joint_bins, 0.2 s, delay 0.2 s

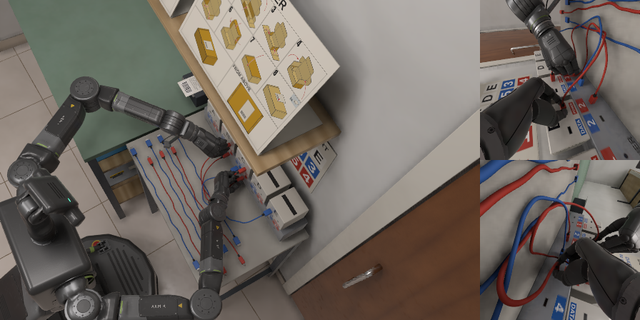R joints 90 31 -95 90 27 -24 -11, 673 -24 44, 88 -2 -48, 2 100 1, 0, tips 15 36 125, 17 57 126, 7 45 63, -10 43 56, -21 41 51. L joints 101 40 -93 91 76 -26 -49, 676 87 126, 82 -1 -58, 1 100 -1, 0, tips 16 -37 124, 16 -58 126, 7 -45 63, -10 -43 56, -22 -42 51. Torso joints 183. Base. Camera 270 -489 1544, 27 32 -91, 86 -50 8

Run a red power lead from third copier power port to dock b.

125 128 131 127 123 129 128 0 128 128 128 128 128 128 128 128 128 128 128 128 128 128 128 131 127 124 127 131 130 128 0 128 128 128 128 128 128 128 128 128 128 128 128 128 128 128 128 128 128 128
